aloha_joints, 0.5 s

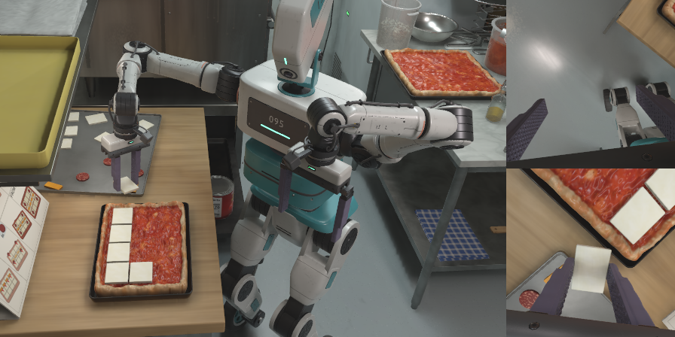R joints 103 70 -99 117 92 -89 -34, 408 -325 76, 7 -2 -100, 98 -16 7, 47. L joints -25 135 49 94 132 -99 36, 406 287 303, 0 0 -100, 0 -100 0, 128. Torso joints 325. Base. Camera 1241 739 1114, -65 -48 -59, -63 77 7
[-0.437, 2.361, 0.850, 1.645, 2.296, -1.723, 0.634, 1.00, 1.803, 1.223, -1.725, 2.048, 1.609, -1.560, -0.588, 0.37, 0.325, 0.000, 0.000, 0.000]

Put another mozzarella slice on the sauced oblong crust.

[-0.437, 2.360, 0.850, 1.646, 2.296, -1.722, 0.634, 1.00, 1.771, 0.831, -1.713, 1.890, 1.616, -1.528, -0.082, 0.36, 0.326, 0.000, 0.000, 0.000]
